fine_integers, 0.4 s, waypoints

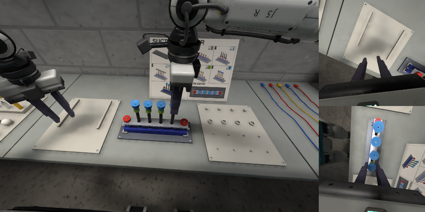R 414 -30 158, 0 1 -100, 100 -1 0, 30. L 395 377 98, 0 0 -100, 57 -82 0, 38. Base. Head 3 47. Camera 148 5 444, 68 4 -73, 6 -100 0
41386,-2951,15763,-22308,-22086,-89,2961,39537,37685,9849,-29963,-9426,-13,3807,0,0,0,587,8263

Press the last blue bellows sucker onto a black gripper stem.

41410,-3037,16067,-22329,-22070,13,1465,39603,37691,9891,-29961,-9426,3,3807,1,1,0,590,8264
